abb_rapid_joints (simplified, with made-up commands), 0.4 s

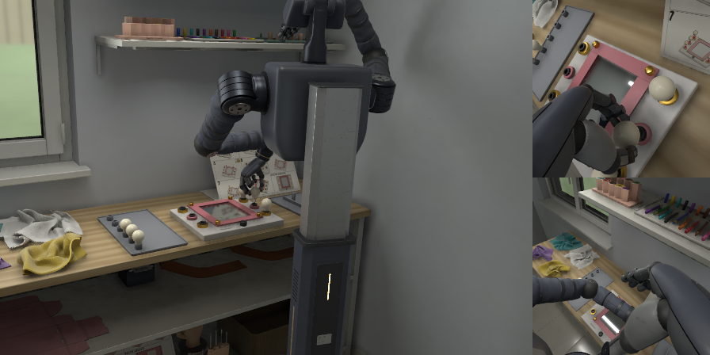R joints 103 28 -33 113 -68 97 -109, 288 -28 1459, -33 38 -87, 76 65 0, 96, tips 15 -12 123, 21 106 124, 4 106 125, -13 107 122, -28 104 102. L joints 50 9 -75 79 37 -108 146, 490 32 860, -3 -24 -97, -13 -96 24, 31, tips 16 -23 124, 23 -68 125, 7 -68 126, -10 -43 56, -22 -42 51. Torso joints 800. Base. Camera -1414 618 1503, 91 -30 -28, -30 -95 5
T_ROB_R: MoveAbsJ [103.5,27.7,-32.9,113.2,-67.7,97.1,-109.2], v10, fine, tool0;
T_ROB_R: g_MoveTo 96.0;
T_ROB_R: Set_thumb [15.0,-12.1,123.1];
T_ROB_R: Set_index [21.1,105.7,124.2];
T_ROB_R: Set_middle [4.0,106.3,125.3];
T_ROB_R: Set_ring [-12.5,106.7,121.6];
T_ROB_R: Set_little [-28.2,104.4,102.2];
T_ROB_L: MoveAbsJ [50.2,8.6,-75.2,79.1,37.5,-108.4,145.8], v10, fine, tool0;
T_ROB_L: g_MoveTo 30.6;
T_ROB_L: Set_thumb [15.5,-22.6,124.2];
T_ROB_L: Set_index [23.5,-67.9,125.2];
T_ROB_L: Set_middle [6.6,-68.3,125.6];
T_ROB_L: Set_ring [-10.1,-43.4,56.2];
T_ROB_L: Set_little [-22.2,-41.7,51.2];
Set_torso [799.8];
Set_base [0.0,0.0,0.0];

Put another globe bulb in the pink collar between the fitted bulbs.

T_ROB_R: Set_thumb [14.9,-12.0,123.1];
T_ROB_L: MoveAbsJ [50.2,8.3,-75.3,78.0,37.3,-107.6,145.3], v20, fine, tool0;
T_ROB_L: g_MoveTo 15.7;
T_ROB_L: Set_thumb [15.6,-32.6,122.3];
T_ROB_L: Set_index [22.5,-63.4,124.3];
T_ROB_L: Set_middle [5.6,-61.3,123.7];
T_ROB_L: Set_ring [-10.1,-43.5,56.0];
T_ROB_L: Set_little [-21.1,-41.3,51.9];
